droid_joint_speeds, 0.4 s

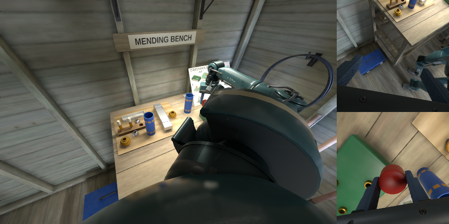R joints 114 120 -106 92 -101 95 -138, 182 -661 172, 1 0 -100, 94 34 1, 46. L joints 40 78 -19 120 -60 79 -40, 377 246 345, 16 -67 -73, -98 -20 -2, 110. Torso joints 484. Base. Head -57 41. Camera 75 -71 579, 41 -63 -66, -84 -54 0

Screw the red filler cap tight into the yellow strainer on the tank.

[-0.07, 0.28, 0.18, -0.41, -0.09, -0.04, -0.44, 0.67, 0.00, 0.00, 0.00, 0.00, 0.00, 0.00, 0.00, 0.00, 0.000, 0.000, 0.000, 0.000, 0.00, 0.00]
